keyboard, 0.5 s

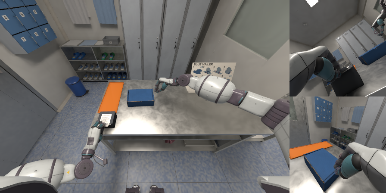R 106 580 593, -45 89 -8, -50 -17 85, 0, tips 20 50 153, 30 64 155, 6 63 154. L -297 645 305, -2 57 82, 1 82 -57, 0, tips 22 -51 152, 30 -66 154, 7 -66 154. Base. Head 0 48. Camera 1533, 0 74 67, 100 0 0

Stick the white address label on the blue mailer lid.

L> r1
